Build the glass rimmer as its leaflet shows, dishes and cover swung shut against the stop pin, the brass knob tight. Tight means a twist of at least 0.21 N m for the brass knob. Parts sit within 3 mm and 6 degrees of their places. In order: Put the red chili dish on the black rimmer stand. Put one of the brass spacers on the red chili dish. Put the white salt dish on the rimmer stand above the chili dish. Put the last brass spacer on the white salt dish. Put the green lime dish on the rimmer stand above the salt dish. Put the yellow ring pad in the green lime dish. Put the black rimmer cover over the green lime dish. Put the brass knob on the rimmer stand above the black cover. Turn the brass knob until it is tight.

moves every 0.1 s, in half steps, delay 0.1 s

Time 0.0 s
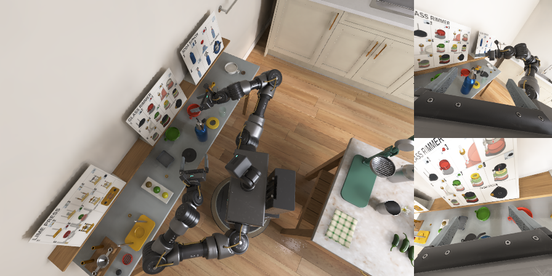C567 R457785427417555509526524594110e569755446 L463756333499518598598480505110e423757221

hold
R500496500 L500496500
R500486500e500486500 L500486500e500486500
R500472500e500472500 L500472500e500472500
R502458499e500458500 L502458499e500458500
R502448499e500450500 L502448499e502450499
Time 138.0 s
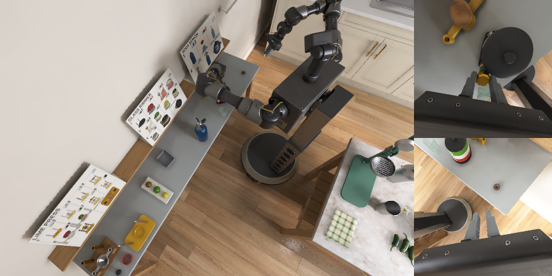C567 R581806539460591486465500594015e667731564 L493840478500600498600500500029e477740430

L499500503501544502500
L499500503500558500500
L499500503500560500500
L499500503500560500500
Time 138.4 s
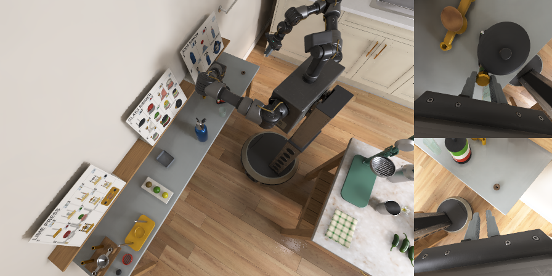C567 R581806539460591486465500594015e667731564 L493840478499600498597500477029e477738430

L499500503501560502500
L498500504501562502500
L498500504501562502500
L498500504500562500500
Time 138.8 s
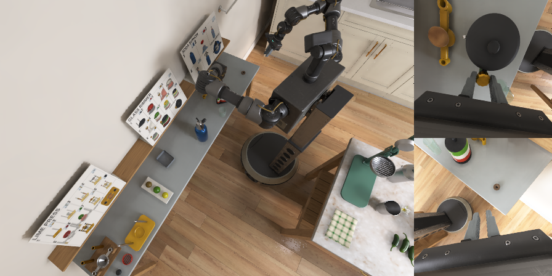C567 R581806539460591486465500594015e667731564 L493840478498600499581500441029e478736431

L498500504500558500500
L499500503500546500500
L499500503501532502500
L499500503501524502500
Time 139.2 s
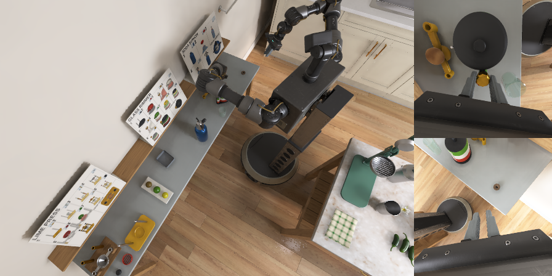C567 R581806539460591486465500594015e667731564 L493840478498600499555500416029e479734432

L500500500500500500500
hold
hold
hold
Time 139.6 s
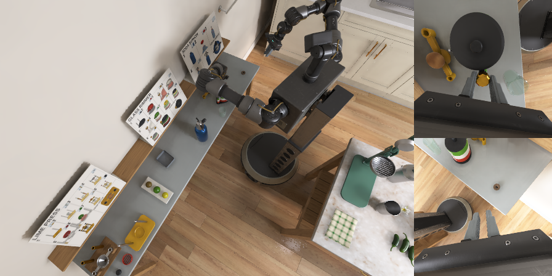C567 R581806539460591486465500594015e667731564 L493840478498600499550500413029e479734432

hold
L500500500500500500500
L500500500500512500500
L500500500500526500500
L500500500500536500500
L500500500500536500500
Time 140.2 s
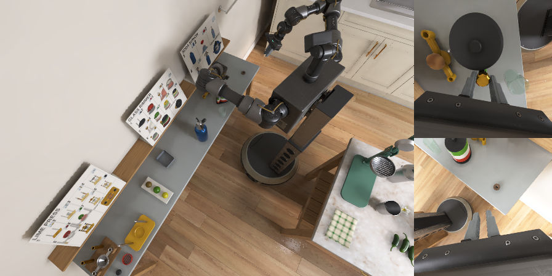C567 R581806539460591486465500594015e667731564 L493840478498600499545500410029e479734432

L500500500500524500500e500502500
L500500500500512500500
hold
hold
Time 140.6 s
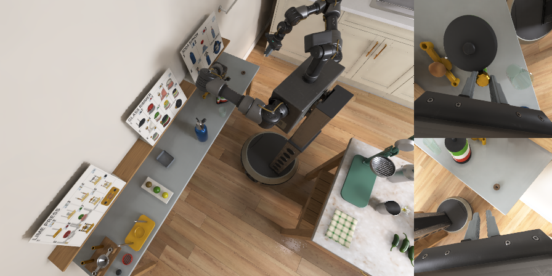C567 R581806539460591486465500594015e667731564 L493840478498600499530500405029e479734432

L500500500500502500515
L500500500500502500511
hold
hold
L500496500
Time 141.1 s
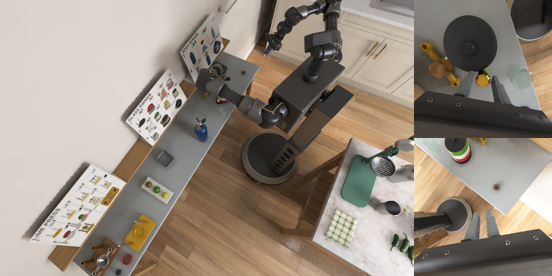C567 R581806539460591486465500594015e667731564 L493840478498600500529500404040e479734432

L502480499
L508460495
L532446480
L556444462500500500520
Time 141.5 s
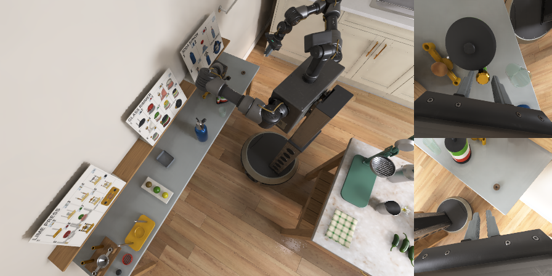C567 R581806539460591486465500594015e667731564 L493837478498600500529500404040e479731431

L579444445
L586446434
L576452429
L560460427
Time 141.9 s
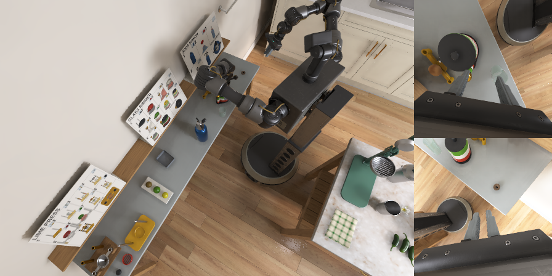C567 R581806539460591485465500594015e667731564 L506826469497600500529501404060e479723428

L540470439
L527478452
L513488473
hold
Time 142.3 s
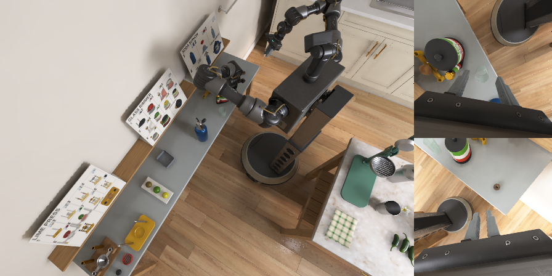C567 R581806539460591486465500594015e667731564 L515820457497600500529501404060e478718424

hold
hold
hold
hold
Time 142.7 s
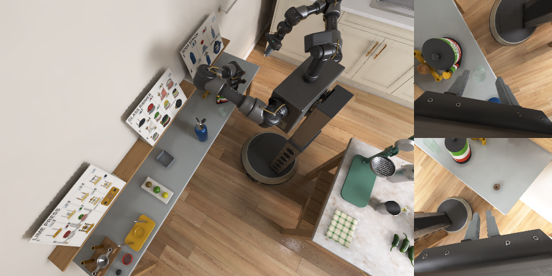C567 R581806539460591486465500594015e667731564 L516819456498600500529500404060e478717423

hold
hold
hold
hold
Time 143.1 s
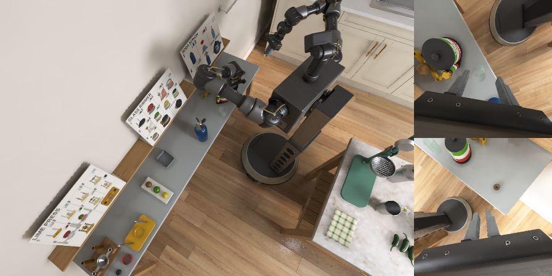C567 R581806539460591486465500594015e667731564 L516819456498600500529500404060e478717423

hold
hold
hold
hold
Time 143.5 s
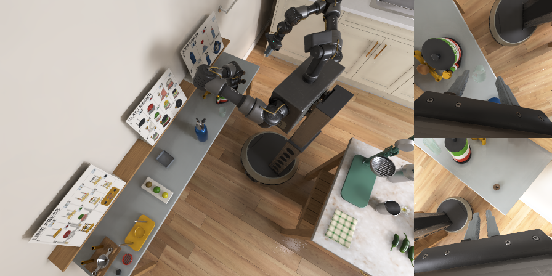C567 R581806539460591486465500594015e667731564 L516819456498600500529500404060e478717423

done
